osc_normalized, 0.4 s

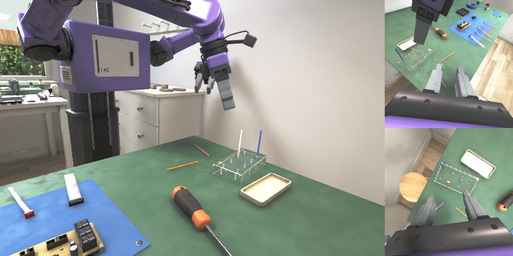R 643 4 179, 28 19 -94, 56 -83 0, 60. L 500 82 198, 35 -75 -56, -91 -42 0, 30. Camera 920 -483 267, -60 75 -29, 77 64 5

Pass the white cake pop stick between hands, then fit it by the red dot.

done
